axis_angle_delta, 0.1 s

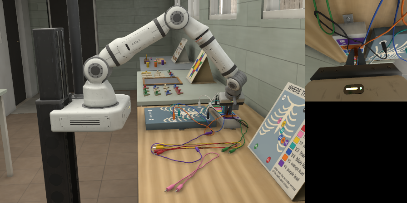R 643 156 873, -7 62 -78, -99 -12 -1, 11. Base. Camera 410 -1461 1312, -8 97 -23, 100 7 -3

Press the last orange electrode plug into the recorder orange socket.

position: 0.1 -0.1 -0.9; rotation: -0.90 -0.15 -0.41 0.3; gripper: 0.0
